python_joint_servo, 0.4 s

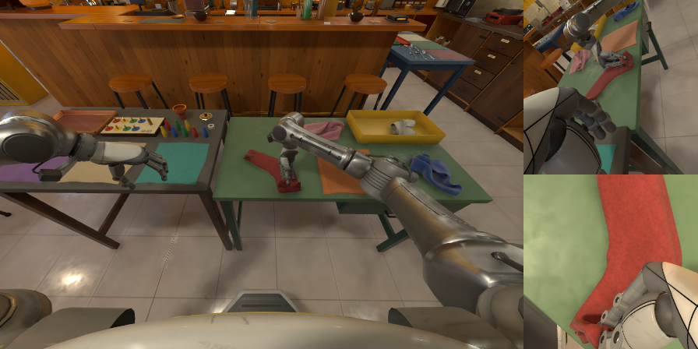R joints 56 28 -54 83 74 -106 52, 576 -105 837, -80 -10 -59, 59 8 -81, 0, tips 16 37 136, 24 52 135, 7 53 136, -11 51 132. L joints 47 106 -55 138 107 -37 -20, 452 342 1003, 0 1 -100, -50 87 0, 71, tips 12 -8 134, 25 -94 136, 6 -95 135, -12 -95 131. Torso joints 720. Base. Head 0 50. Camera 133 2 1415, 64 0 -77, 0 -100 0
right.servo_j([0.986, 0.485, -0.941, 1.447, 1.296, -1.851, 0.904])
right.gripper.move(0.000)
right.move_thumb(0.016, 0.037, 0.136)
right.move_index(0.024, 0.052, 0.135)
right.move_middle(0.007, 0.053, 0.136)
right.move_ring(-0.011, 0.051, 0.132)
left.servo_j([0.824, 1.844, -0.958, 2.410, 1.869, -0.649, -0.348])
left.gripper.move(0.071)
left.move_thumb(0.012, -0.008, 0.134)
left.move_index(0.025, -0.094, 0.136)
left.move_middle(0.006, -0.095, 0.135)
left.move_ring(-0.012, -0.095, 0.131)
torso.move(0.720)
base.move(0.000, 0.000, 0.000)
head.move(-0.002, 0.871)

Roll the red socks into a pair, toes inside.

right.servo_j([1.003, 0.474, -0.959, 1.397, 1.324, -1.848, 0.884])
right.move_thumb(0.019, 0.062, 0.128)
right.move_index(0.022, 0.041, 0.131)
right.move_middle(0.006, 0.046, 0.132)
left.servo_j([0.822, 1.845, -0.960, 2.411, 1.867, -0.646, -0.348])
left.move_thumb(0.011, -0.008, 0.134)
left.move_index(0.025, -0.095, 0.135)
left.move_middle(0.006, -0.094, 0.135)
torso.move(0.721)
